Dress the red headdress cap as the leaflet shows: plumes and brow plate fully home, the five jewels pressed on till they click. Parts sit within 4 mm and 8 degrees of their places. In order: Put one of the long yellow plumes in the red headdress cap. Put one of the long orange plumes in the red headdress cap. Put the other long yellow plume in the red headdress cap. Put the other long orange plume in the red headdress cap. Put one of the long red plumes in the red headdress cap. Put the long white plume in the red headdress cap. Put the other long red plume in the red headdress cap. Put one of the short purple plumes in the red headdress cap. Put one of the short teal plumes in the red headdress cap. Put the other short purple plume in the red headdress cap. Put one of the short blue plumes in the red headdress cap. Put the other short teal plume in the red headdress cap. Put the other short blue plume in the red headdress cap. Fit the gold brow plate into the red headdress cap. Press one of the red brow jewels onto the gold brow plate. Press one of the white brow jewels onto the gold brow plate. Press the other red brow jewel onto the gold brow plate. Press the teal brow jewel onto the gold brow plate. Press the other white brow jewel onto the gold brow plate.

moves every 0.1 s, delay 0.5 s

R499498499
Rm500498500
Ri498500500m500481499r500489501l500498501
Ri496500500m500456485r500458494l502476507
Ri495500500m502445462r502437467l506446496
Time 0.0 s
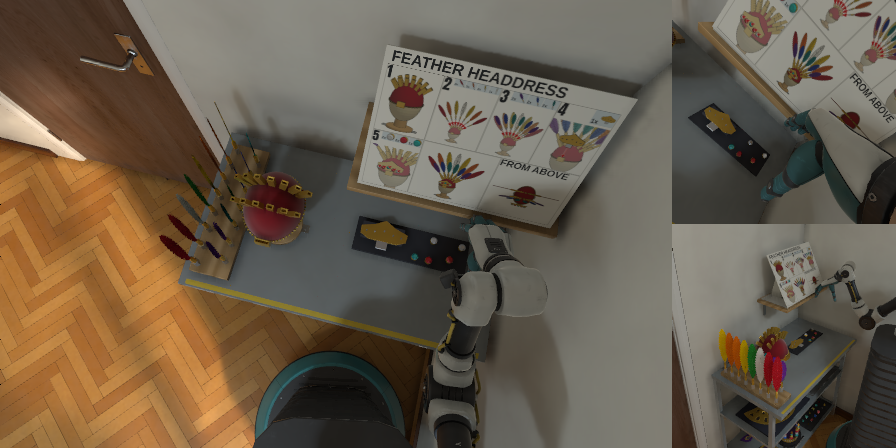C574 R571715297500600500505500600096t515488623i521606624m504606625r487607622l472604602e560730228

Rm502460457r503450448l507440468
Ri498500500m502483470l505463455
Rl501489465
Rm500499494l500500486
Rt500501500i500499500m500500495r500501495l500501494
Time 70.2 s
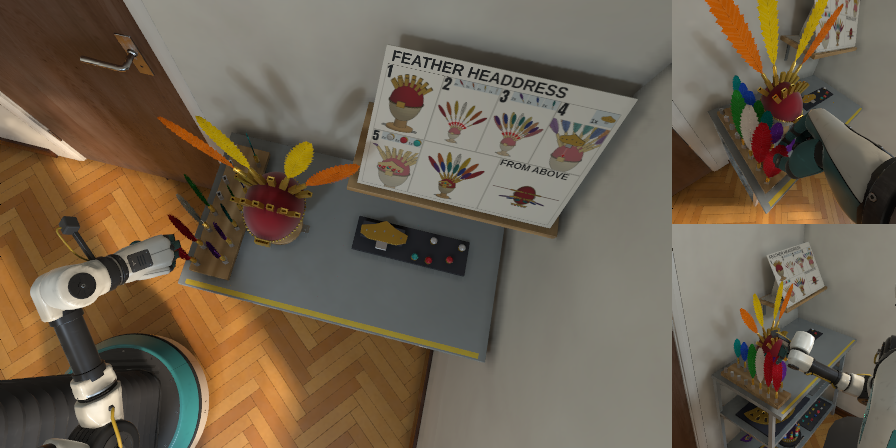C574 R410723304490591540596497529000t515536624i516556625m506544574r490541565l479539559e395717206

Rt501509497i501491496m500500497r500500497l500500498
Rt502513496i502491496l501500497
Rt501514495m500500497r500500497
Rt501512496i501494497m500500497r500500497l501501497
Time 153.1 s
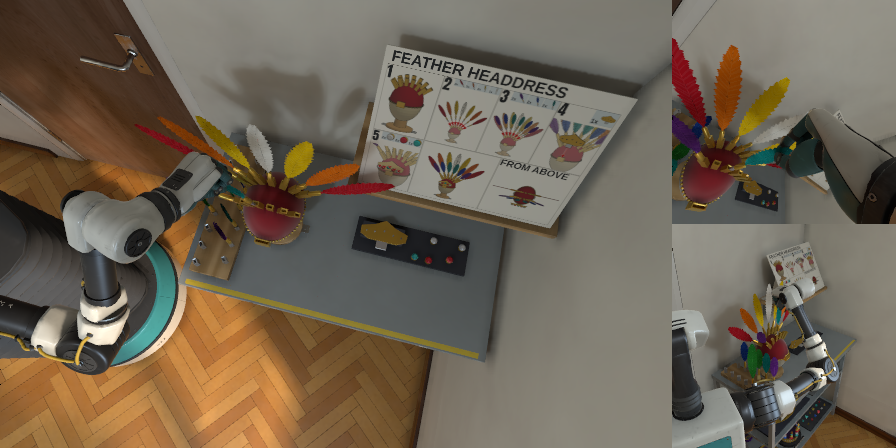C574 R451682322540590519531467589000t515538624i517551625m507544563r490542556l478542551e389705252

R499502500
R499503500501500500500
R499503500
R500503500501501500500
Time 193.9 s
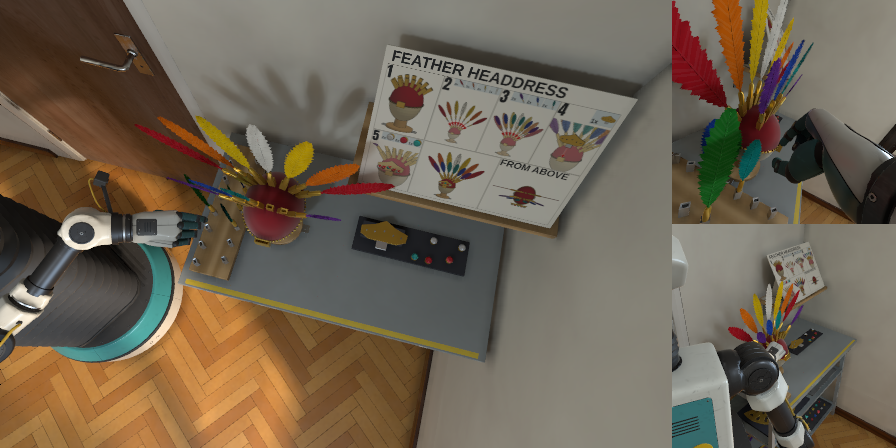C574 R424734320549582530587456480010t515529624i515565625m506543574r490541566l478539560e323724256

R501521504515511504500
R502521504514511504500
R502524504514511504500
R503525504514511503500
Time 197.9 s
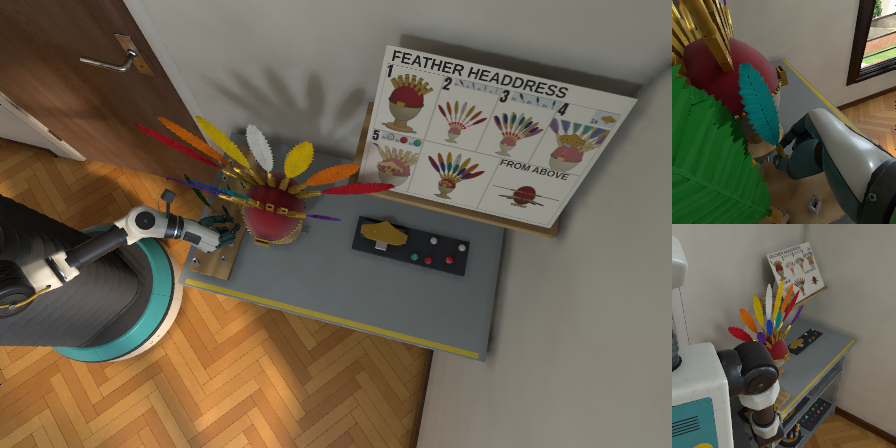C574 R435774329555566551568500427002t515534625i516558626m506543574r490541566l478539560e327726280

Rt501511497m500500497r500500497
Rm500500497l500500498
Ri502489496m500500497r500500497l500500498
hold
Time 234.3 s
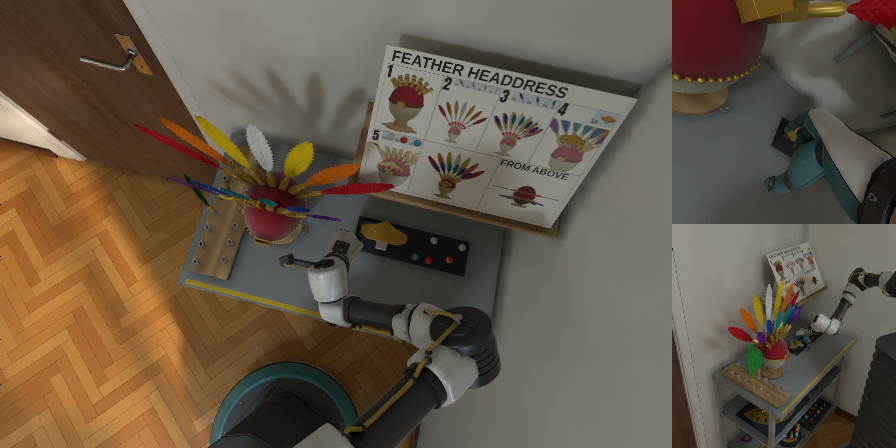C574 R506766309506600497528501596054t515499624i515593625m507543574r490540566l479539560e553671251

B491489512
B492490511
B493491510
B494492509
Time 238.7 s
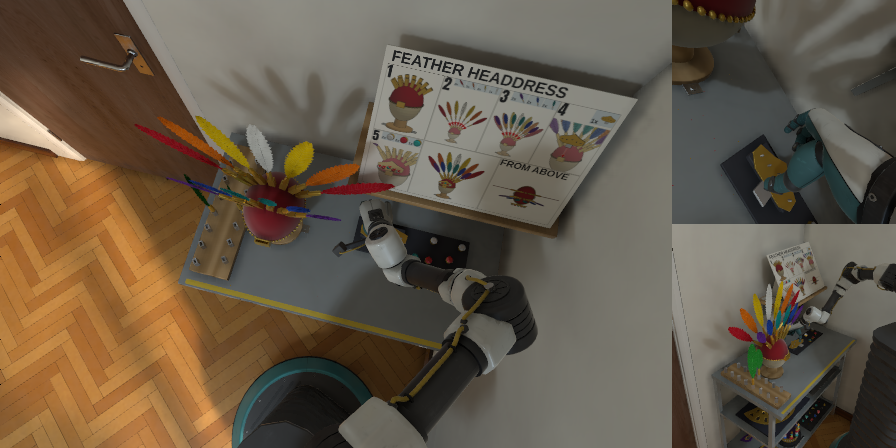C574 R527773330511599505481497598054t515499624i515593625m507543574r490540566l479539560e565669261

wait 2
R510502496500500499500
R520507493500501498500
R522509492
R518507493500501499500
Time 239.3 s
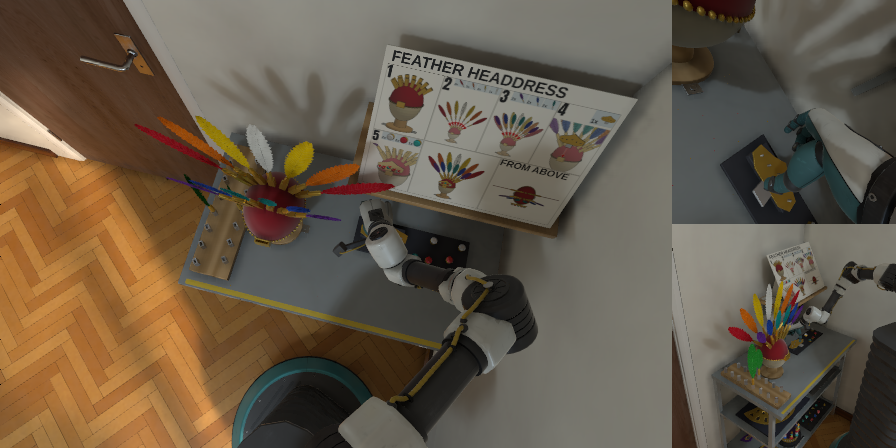C574 R527773330511599505481497598054t515499624i515593625m507543574r490540566l479539560e565668261

R514504494
R509502496
R504500498
hold
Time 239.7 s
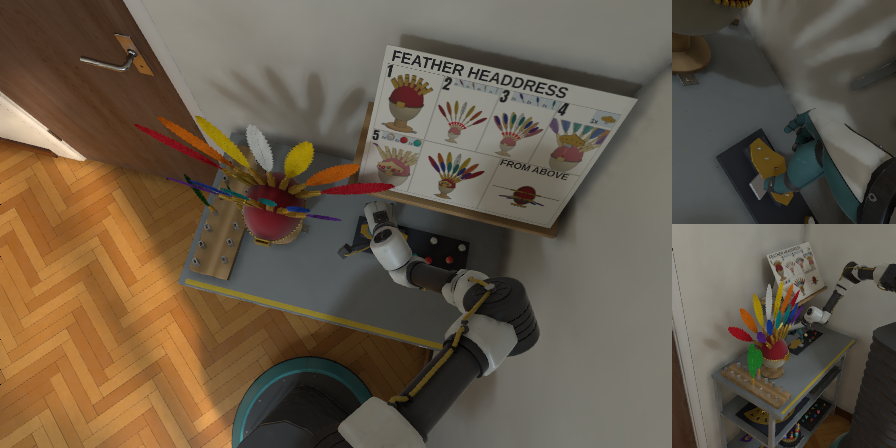C574 R533775328513599505481498598054t515499624i515593625m507543574r490540566l479539560e567670258

hold
R500502501
R501507501
R500508500
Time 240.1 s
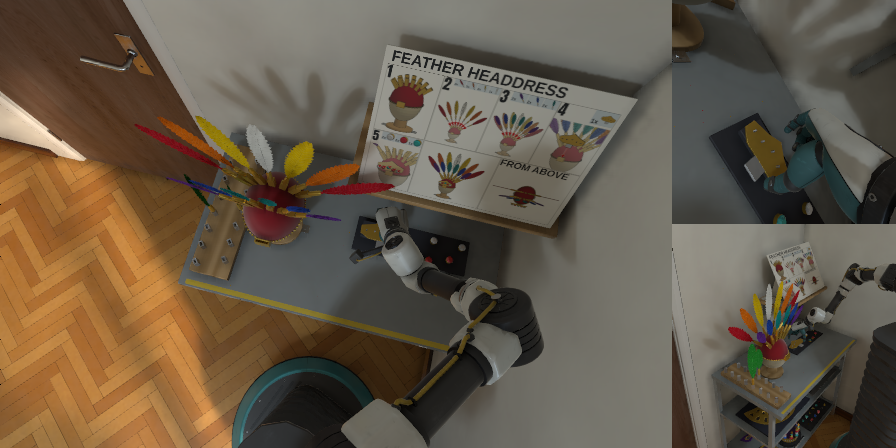C574 R538778326513599505482498598054t515499624i515593625m507543574r490540566l479539560e568671256

R499505499
R500504500
R500504500
R499504499500501500500
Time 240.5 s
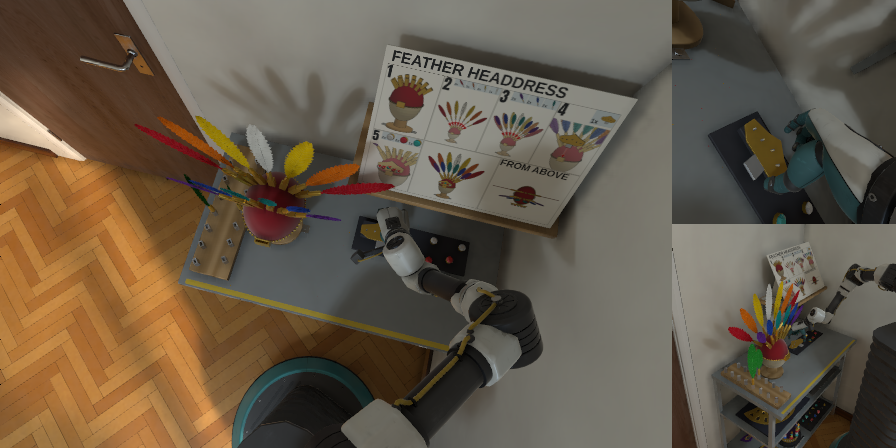C574 R539779327514599505482498598054t515499624i515593625m507543574r490540566l479539560e569676253

R500503499
hold
R499499500
hold
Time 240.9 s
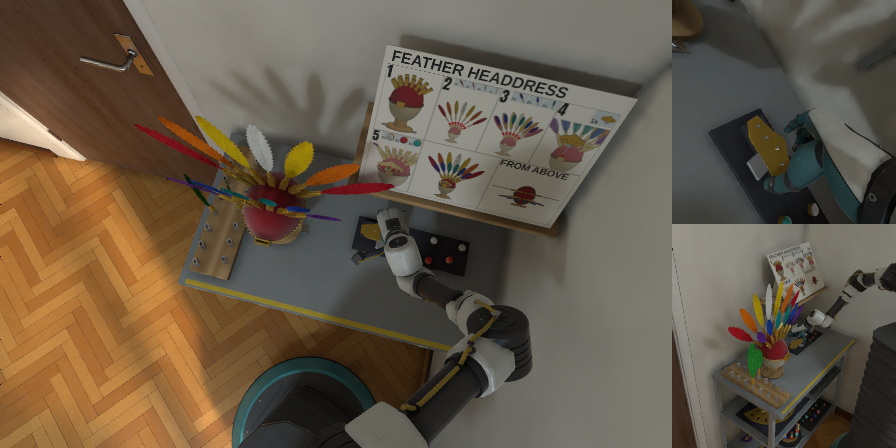C574 R539783327514599504482498598054t515499624i515593625m507543574r490540566l479539560e568681250

Rt500512500i500488500
hold
Rt500511500i500489500
Rt500502500i500497500
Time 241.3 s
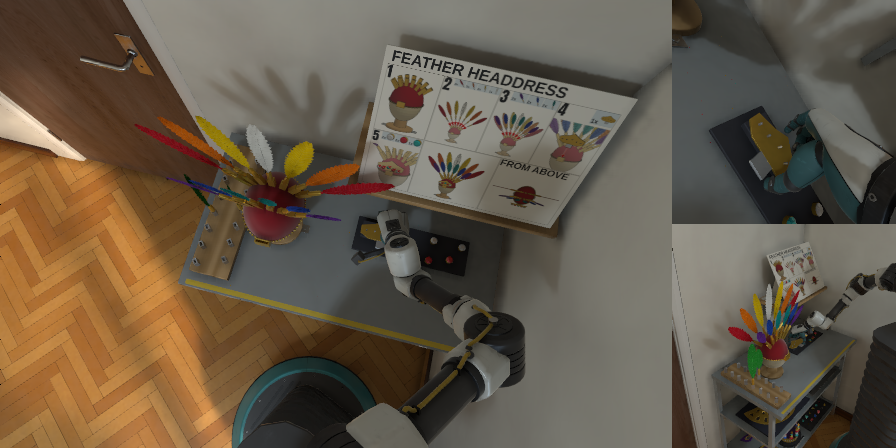C574 R539784327513599504483498598054t515499624i515593625m507543574r490540566l479539560e568684248

Rt501512500i501487500m500500498r500501498l500501498
Rt501522498i501478498m500500497r500500497l501500497
Rt501525497i502476497m500500497r500500497l501500497
Rt501527496i502474496m500500497r500500497l501500497
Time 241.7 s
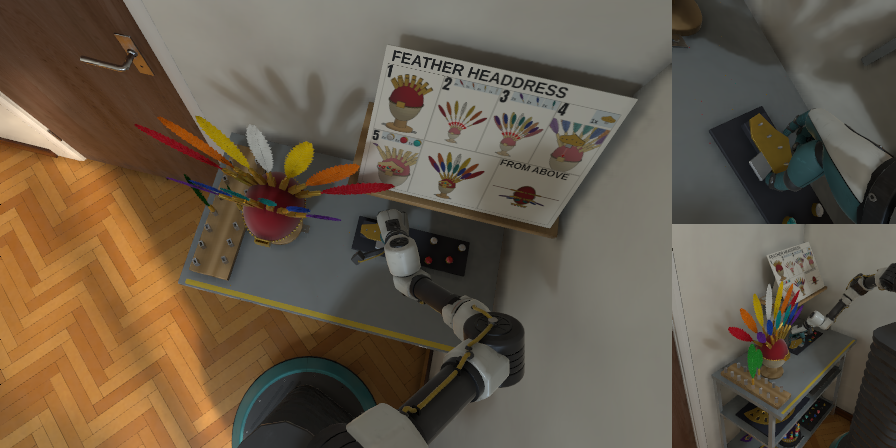C574 R539784327513599504483498598041t515508625i515585626m507543574r490540566l479539560e568684248

Ri502474495m500500497r500500497
Rm500500497r500500497l500500498
Rm500500497r500501497l500500498
hold
Rm500500497r500501497l500501498
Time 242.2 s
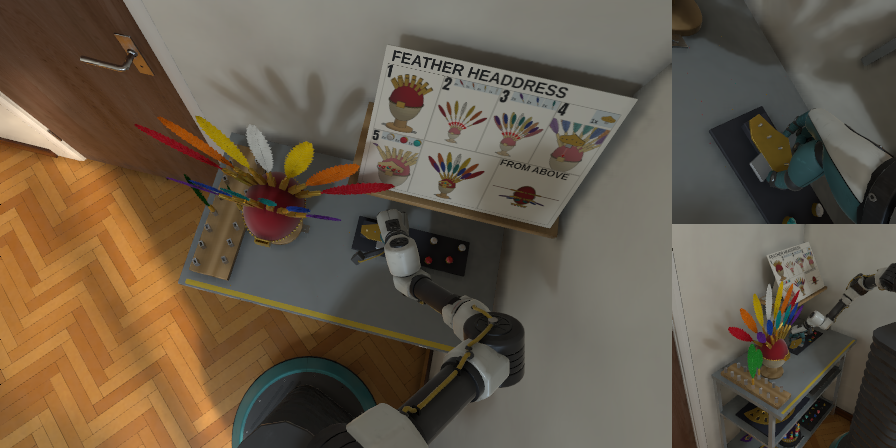C574 R539784327513599504483498598039t515509625i515583626m507543570r490540562l479539556e568684248

R499493499
R500486500
R499481499500501500500m500501498r500501499l500501499
R498481498500503503500
R496487497500500503500
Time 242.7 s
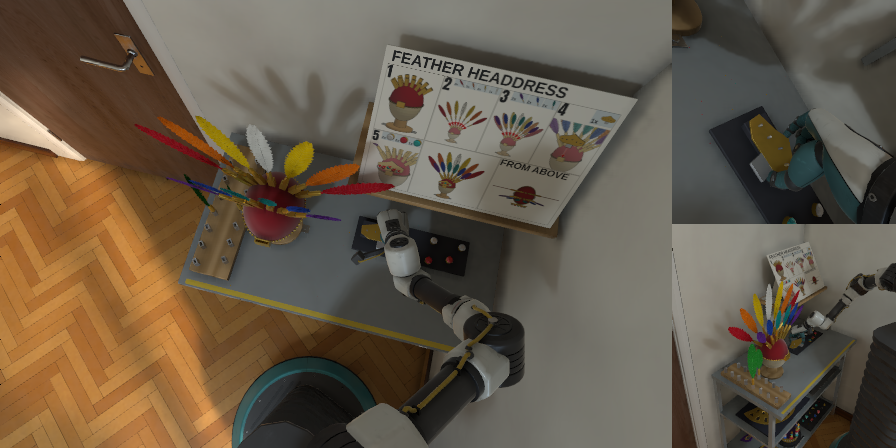C574 R539784327513599504483498598039t515509625i514583625m507543566r490541558l479540553e568684248

R496497496501493502500m500501499r499501499l500501499
R494502495501488500500
R490502495500486498500
R483500495502485497500
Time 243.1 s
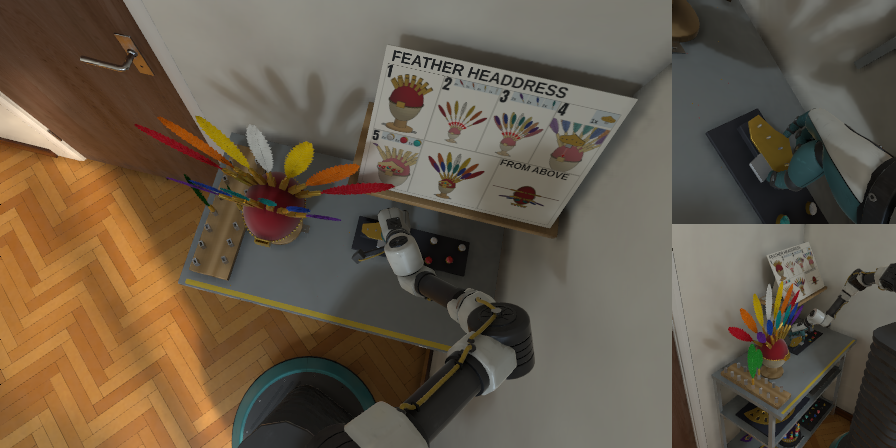C574 R539778327512599505485497599040t515509625i514583625m507544563r490542557l478541551e569672255

R477498494507486497500
R474496493512489497500
R474494492515492497500
R475491491517495497500
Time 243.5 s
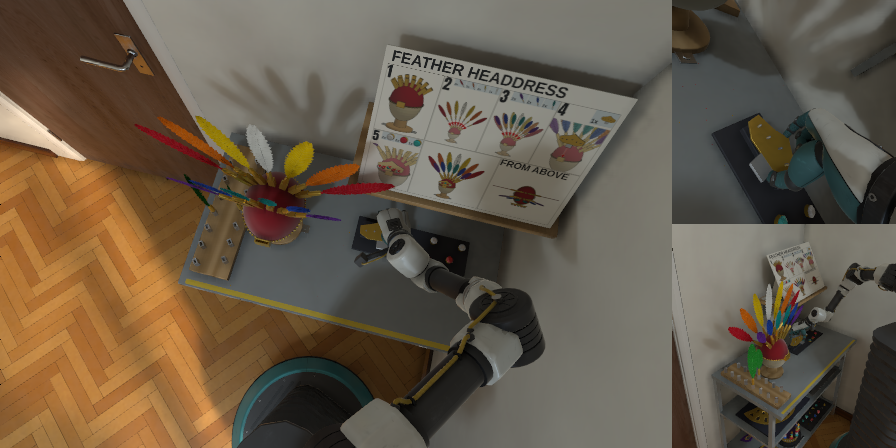C574 R537779325510599507473496596040t515509625i514583625m507545562r490543556l478542551e569671256

R476489490518497497500
R477487490518498498500
R478486490518499498500
R479484489519500498500
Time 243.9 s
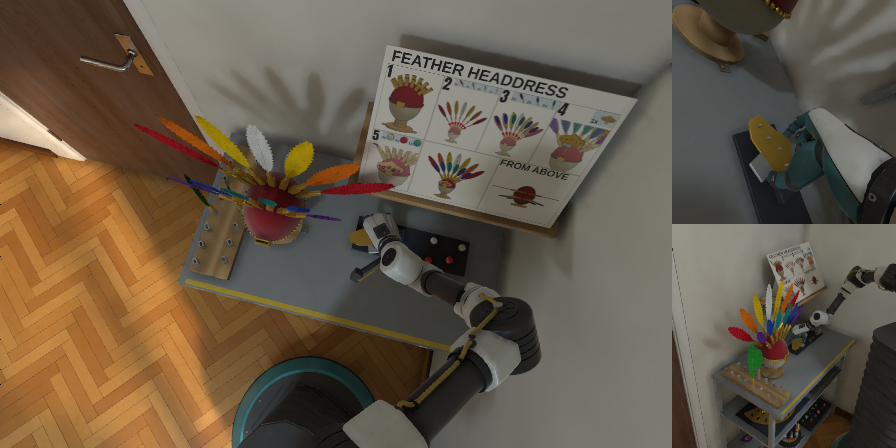C574 R528778323513597521455486588040t515509625i514583625m507545562r489543556l478542551e570677250

R480483488518501498500
R480482486518501498500
R480481486518502498500
R479480485518503498500
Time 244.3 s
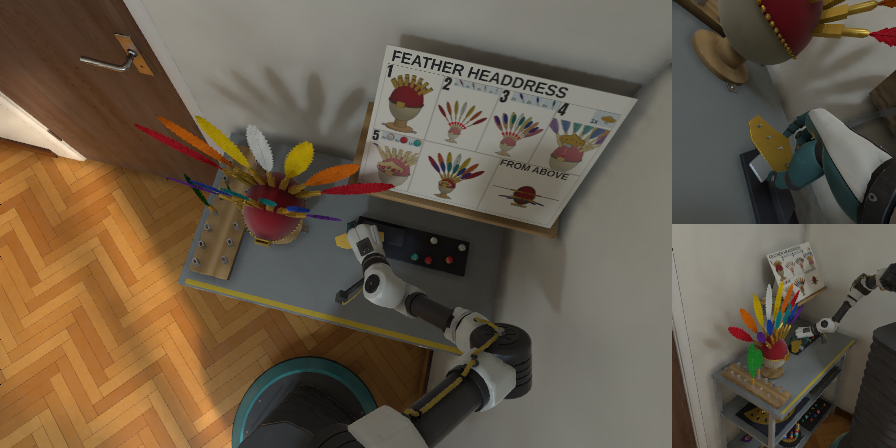C574 R518773320515587547450466580040t515509625i514583625m507545562r489543556l478542551e570688240

R478480485518503498500
R476480484518504498500
R475480484518504498500
R472479483518504499500t500527496i503475496
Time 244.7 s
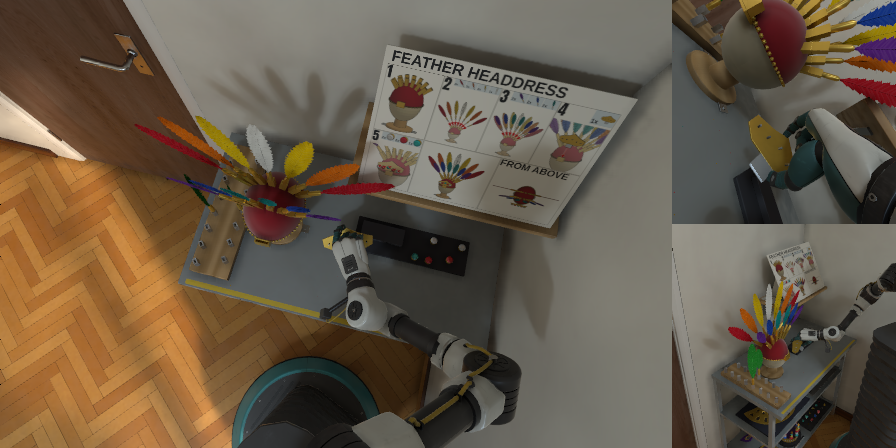C574 R510766315519570569450447568040t515509625i514583625m507545562r489543556l478542551e566699229

R469478483518503500500
R465477483518502500500
R463476484518502500500
R461476488518502501500
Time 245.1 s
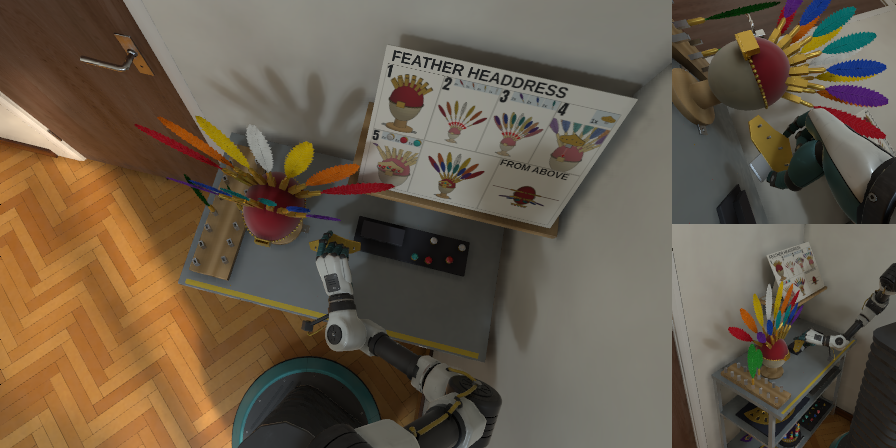C574 R501756309525549584452431555040t515509625i514582625m507545562r489543556l478542551e558710218

R459477494517502502500
R458479501516502502500t503527496
R460482509515503502500
R465487516512503502500
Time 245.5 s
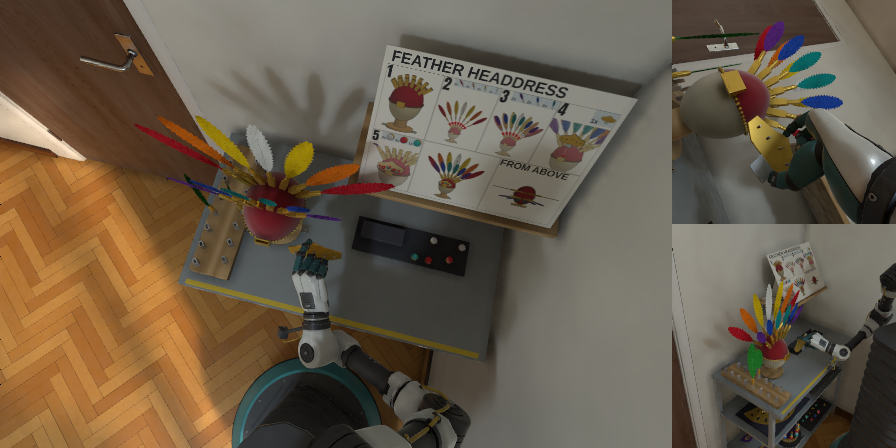C574 R488746302529525592454419536040t513509624i516583625m507545562r489543556l478542551e544719211

R471494521508502502500
R480501519504500501500
R488507514
R495507508500500501500
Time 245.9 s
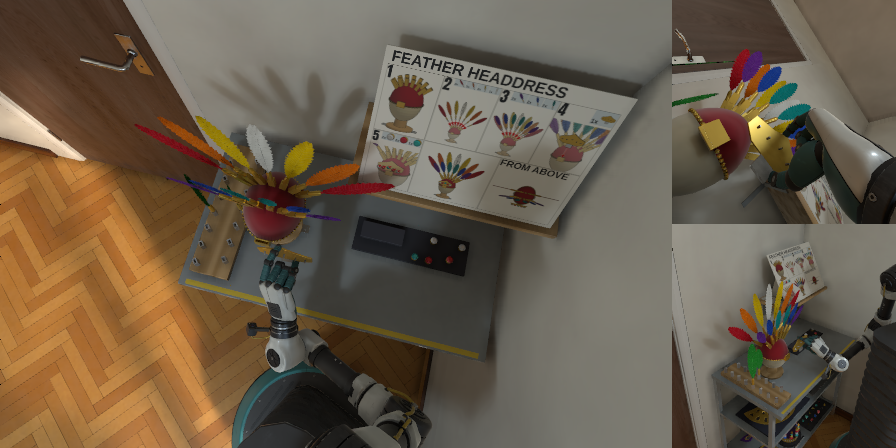C574 R469735301533499594458410514040t513509624i516583625m507545562r489543556l478542551e526727214

R498503502
hold
hold
Rt504527496
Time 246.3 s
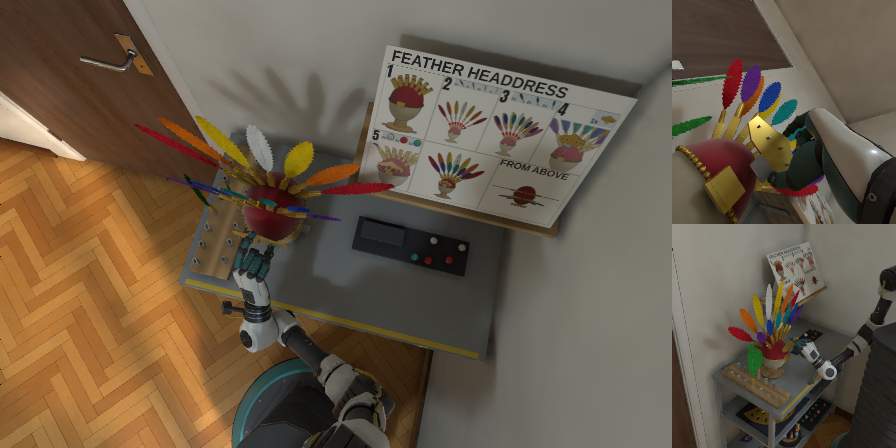C574 R459735309535492593460409507040t514509624i516583625m507545562r489543556l478542551e514728223

hold
hold
R499500500
hold
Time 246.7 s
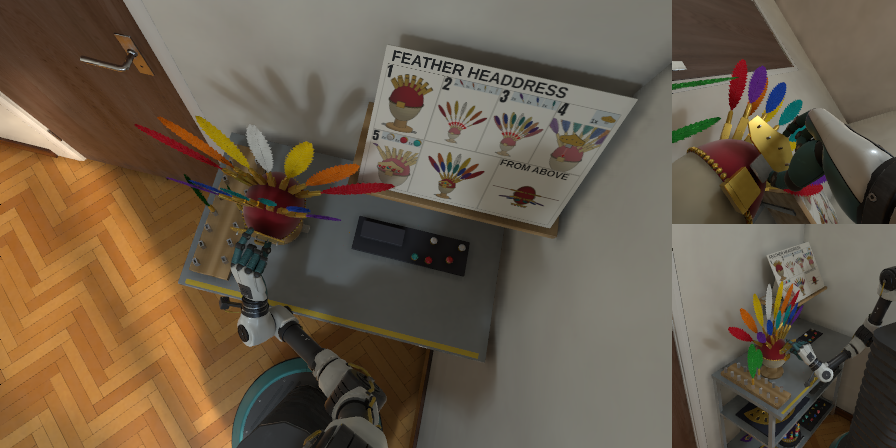C574 R459736310535492593461408507040t514509624i516583625m507545562r489543556l478542551e513728223

hold
hold
R500499499
R502500499499499500500
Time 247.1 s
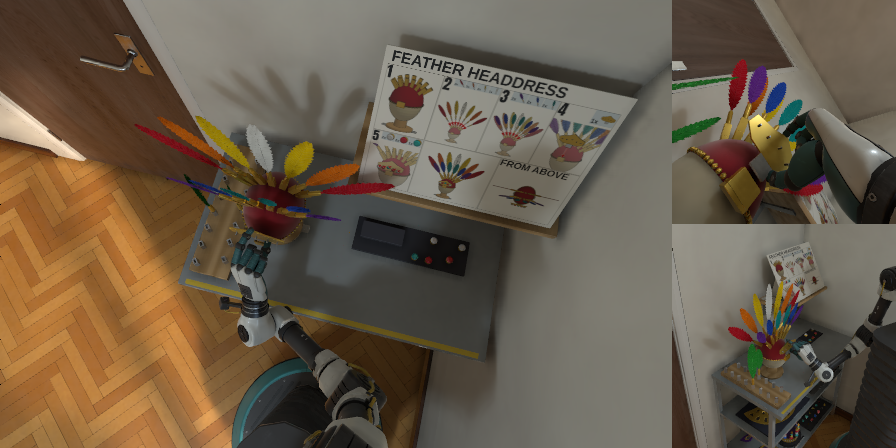C574 R459737310535493593461408508040t516509625i516583625m507545562r489543556l478542551e513728223

R502502499499499501500
R501503499
R499504499
R499503499
R499502499
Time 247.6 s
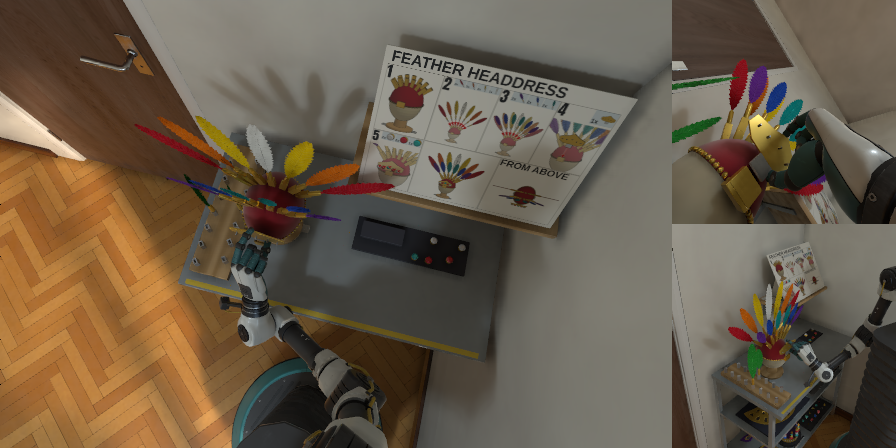C574 R459737310535493594461408508040t516509625i516583625m507545562r489543556l478542551e513728223

Rt501527496
hold
hold
R500499500499500498500t500521498i501481498r500501500
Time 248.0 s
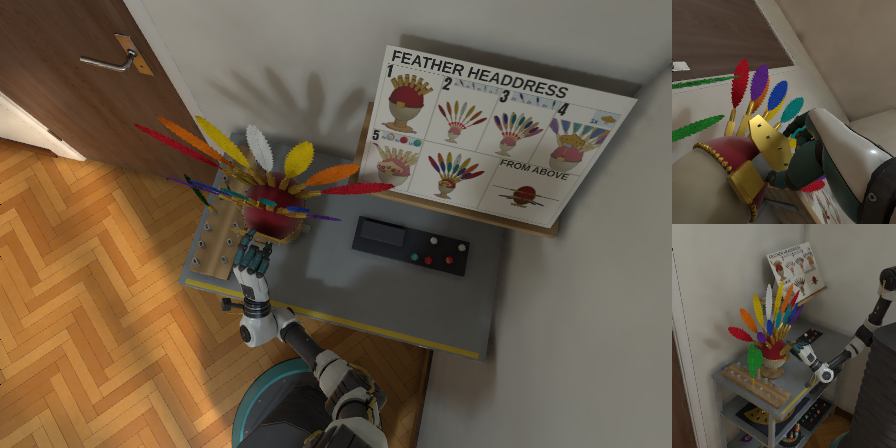C574 R460739310534494594461408508040t516509625i516583625m507545562r489543556l478542551e512728223

R501499499499500496500t500516499i501485499
R502499499499500495500t499512499i501488499
R502501499499500494500t498510499i501490499
R502502499499500494500t496508499i501492499
R502503499499500496500t495506500i501492500m500500501
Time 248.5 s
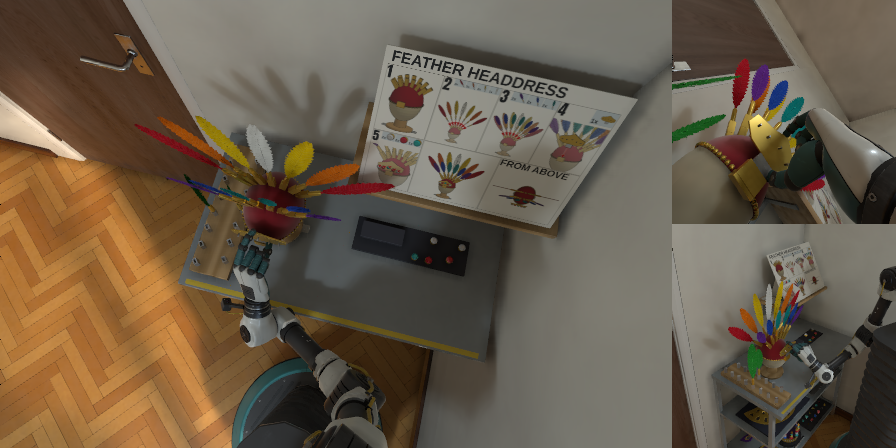C574 R460740310534494594460409509040t516509625i515583626m507545562r490543556l478542551e513728223

R502503499499500498500t494504500i501492500r500499501l501499501
R502504499t494503500i501492500m500499502
R501505499m500499502r500499502l501499502
R501505499i501492500m500499502
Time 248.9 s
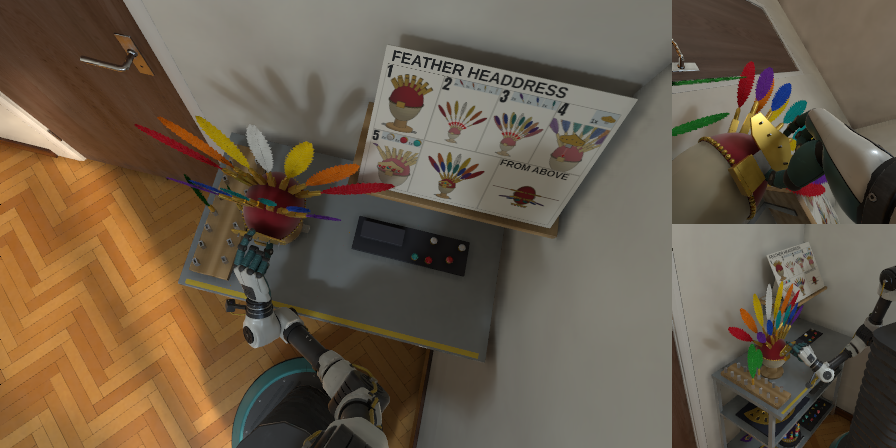C574 R460740310534493594454412510041t518510624i515585625m507545562r490543556l478542551e515728223

R501505499i501493500m500500502r500500502l500500502
R501505499m500500502
R501504499t496503500
Rm500500501r500499501l501499501
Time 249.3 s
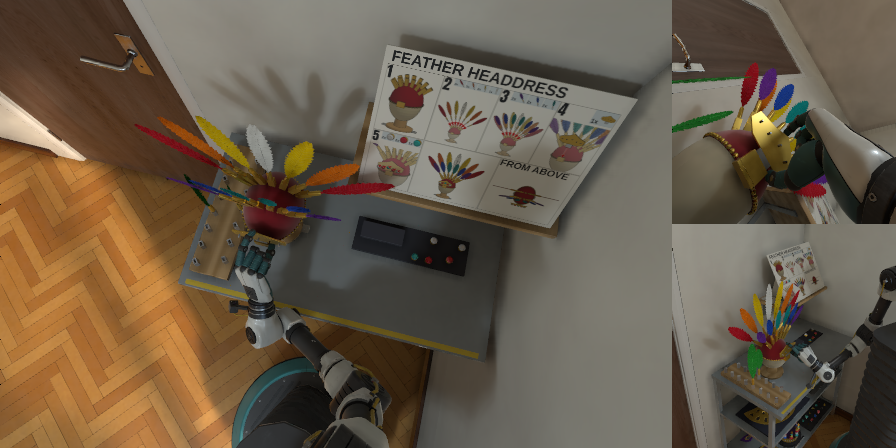C574 R460742310533493594453413510042t517508625i515586625m507544564r490542557l478541552e515728223

hold
Rm500500501
hold
Rt498502500i500496500
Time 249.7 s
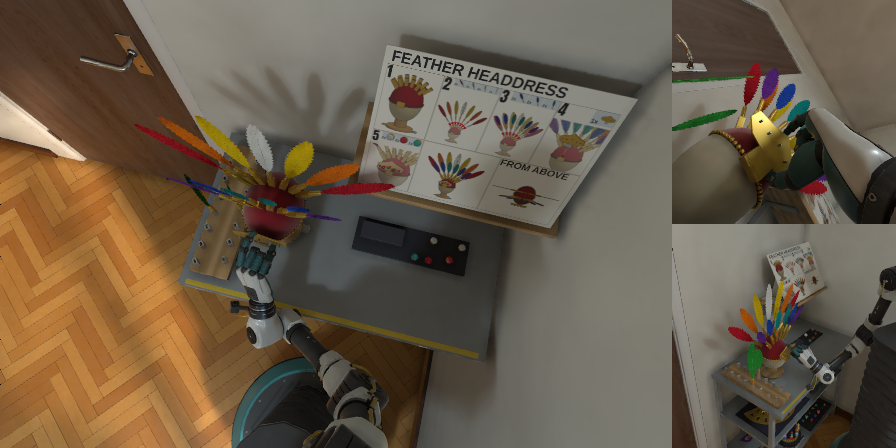C574 R460744310533493594453413510042t516508625i516587625m507544567r490542559l478541554e514728223

Rt501500500i500499500m500500499
Rt500498500i500502500
Rt500495500i501504500
Rt499494500i500505500m500500502r500500501l500500501
Rm500499505r500500502l500500502
Ri500501500m500500505l500500503
Ri500499500m500500504r500500502
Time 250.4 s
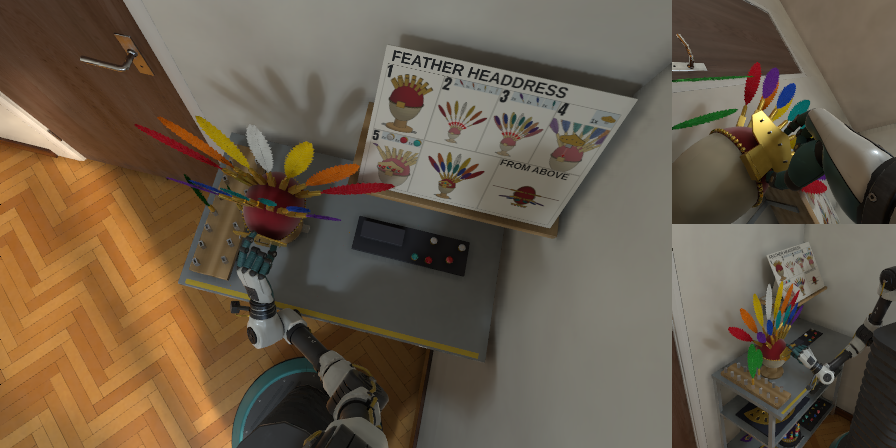C574 R461745310533493594452413511045t516507625i515590625m507544567r490541560l479540554e514728223

R498499497m500500503r500500502l500500502
R496499492r500500502
R495499487t500499500r500500502l500500501
R495500486r500500502
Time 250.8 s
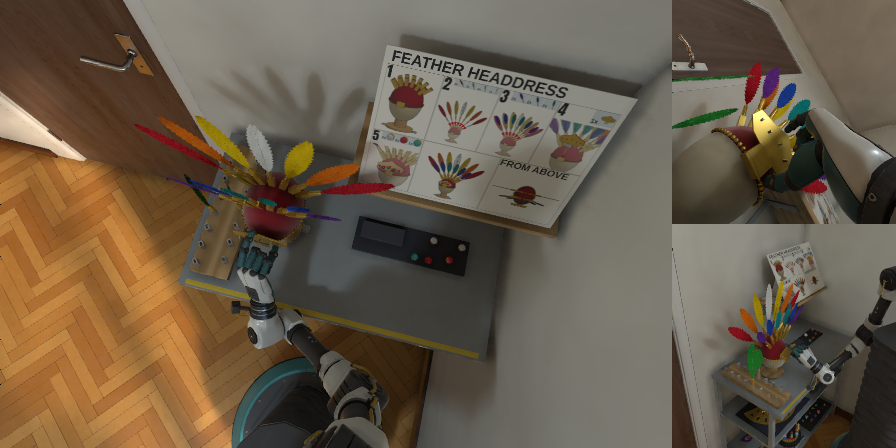C574 R461745310533493594452413511052t515502625i515594625m507543571r490541562l478540556e514728223

R496500489l501500501
R497499495r500499501
Rr500499501l501499501
hold
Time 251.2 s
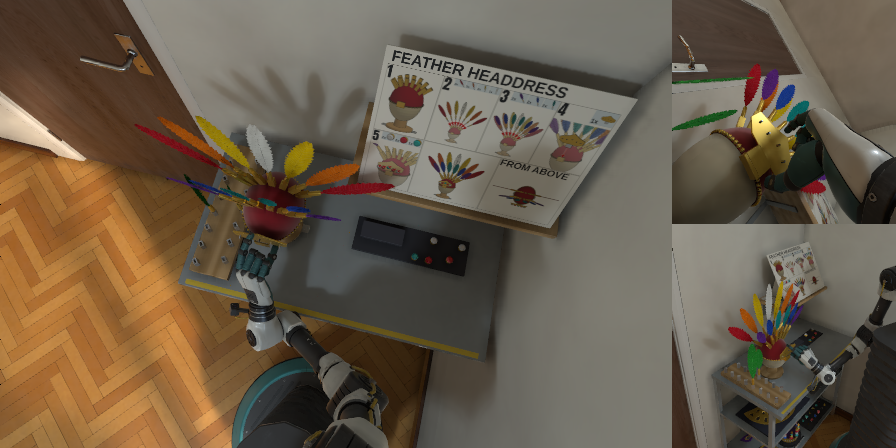C574 R460745307533493594452413511052t515501625i515593625m507543574r490541564l478540558e513728221

hold
R499498499i500501501
Rt500497500i500504501
Rt500492500i500508500
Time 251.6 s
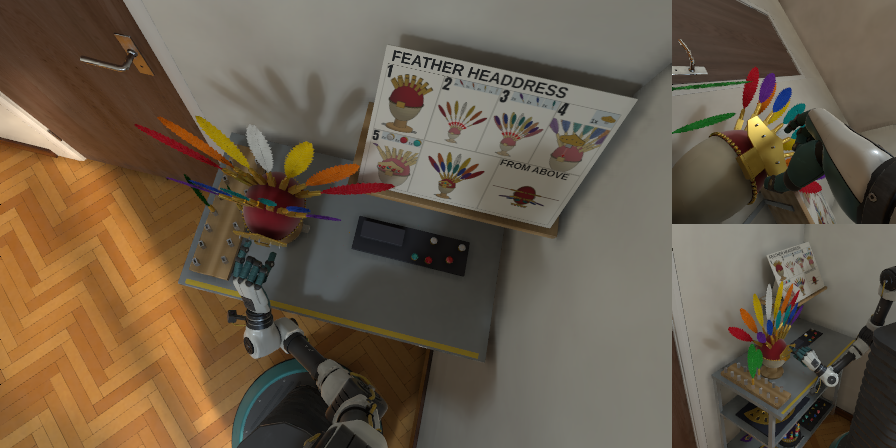C574 R459745304533493594452413511052t515501625i515593625m507543574r490540566l479539560e513729219

Rt500489499i500510498
Rt500491498i500508498
hold
hold
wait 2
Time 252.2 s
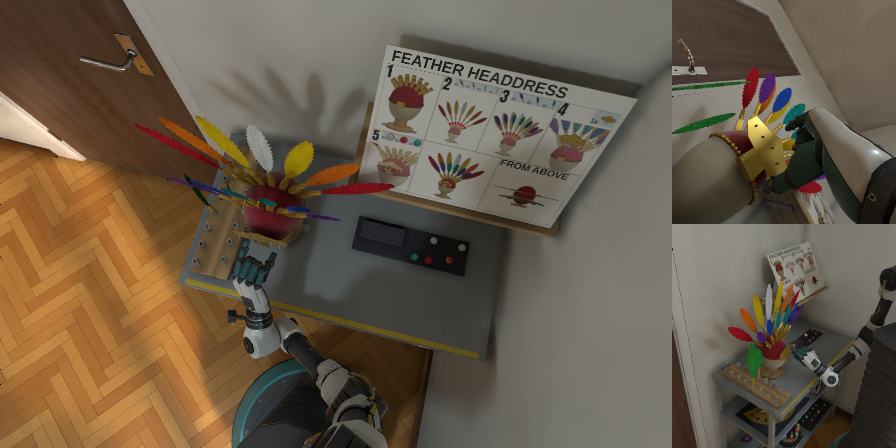C574 R459745304533493594452413511065t515493624i515602625m507543574r490540566l479539560e513729219

R511497500499503502500t500515501i500488502
R523495501497506505500t500517499
R534493502496508507500t500515496i500487499
R541492502495509508500t500511490i500489491
R546494502493510510500t501511485i500488485
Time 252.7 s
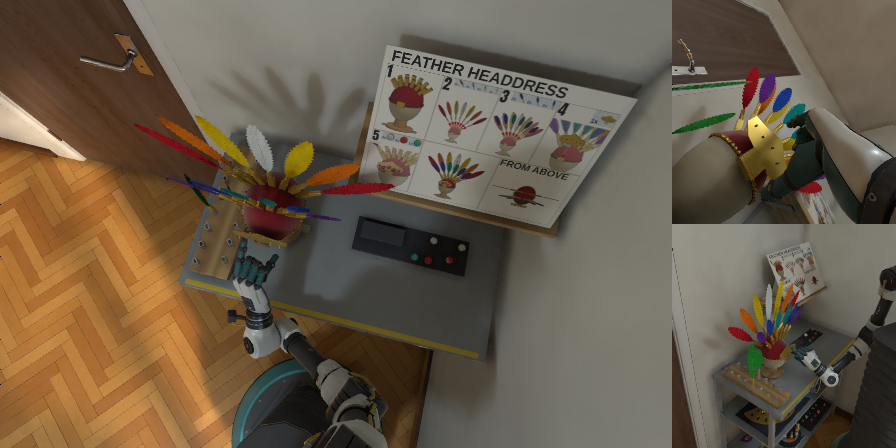C574 R459745304533493594452413511072t515488623i515606624m507543574r490540566l479539560e513729219

R547496503492510512500t501511487i501489485
R544499504491509513500t501512492i501490491
R541502504490508513500t501509497i501490496
R538505505490508513500t500501499i500497498r500500499
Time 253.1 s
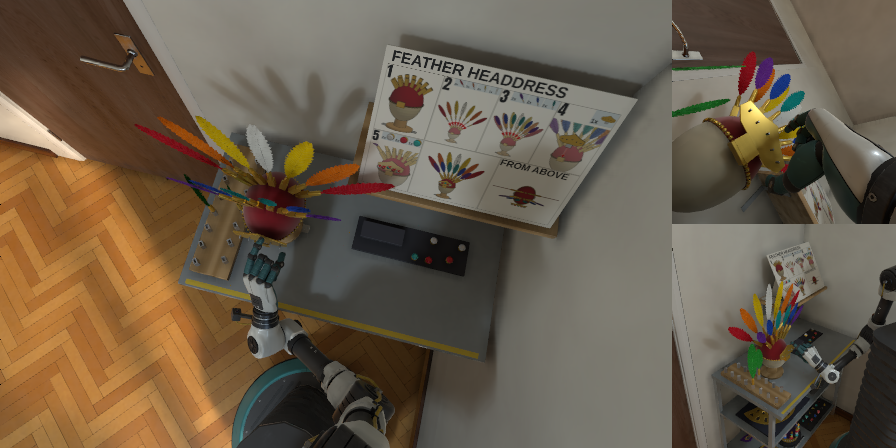C574 R471743305542501591461410519046t515506621i515590625m507543574r490540566l479539560e521728217

R535508505490507513500t500501500i500496500r500501500
R533510505489506514500r500501500
R532511505488505514500i500497501r500500501
R531511504489505513500i500499500r500499500
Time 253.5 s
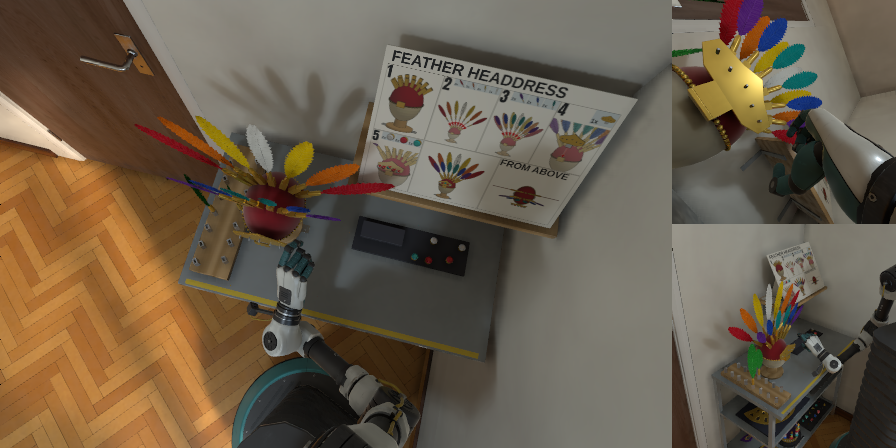C574 R491744306551521583481408535023t516521607i516575608m507543574r490540566l479539560e532725215

R530512504489505513500t500503499i500496499m500500499r500500498l500500499
R528513504489506514500t500501499i500499499m499500500r500500499
R527513503489506513500t500501500i500501500l500501500
R527513503488506512500m500500501r500500501l500500501
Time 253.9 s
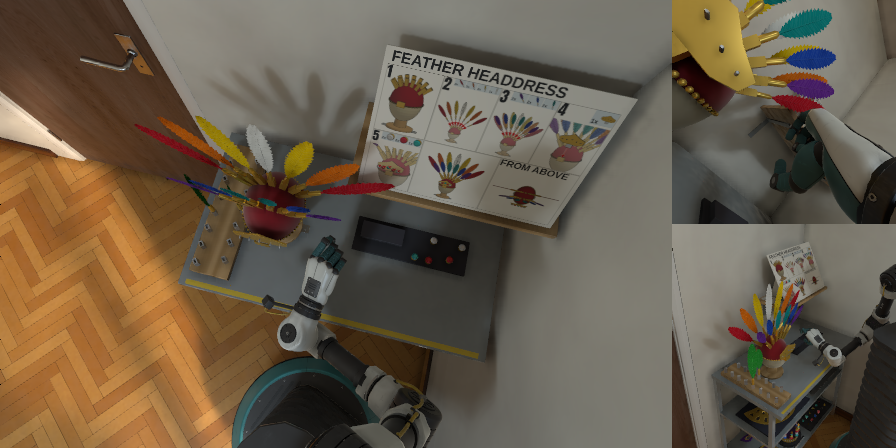C574 R507749308552545573503414551018t517523607i517570608m507543574r490541566l479539560e542720216

R527513503488506512500
R527513502487506512500
R526512501487506511500
R527512501487508510500
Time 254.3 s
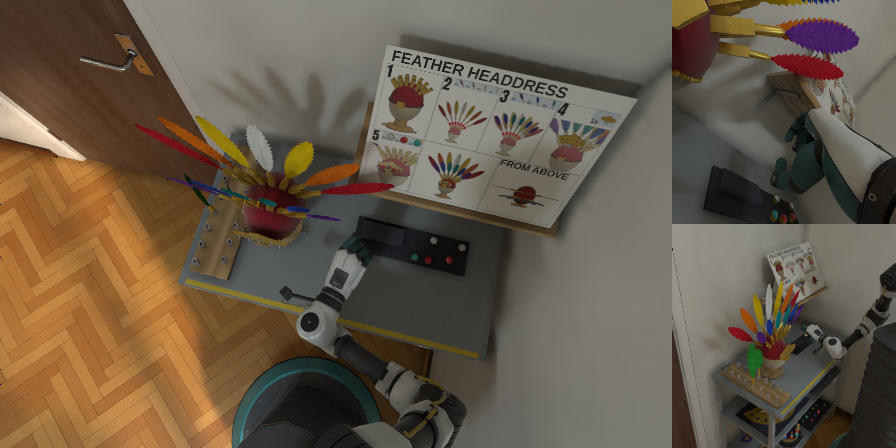C574 R521756310544568558526428564016t517525606i517568607m506543574r490540565l479539559e552714219

R527512500486509509500
R527512499486509508500
R526511499486510506500
R525509499487512505500
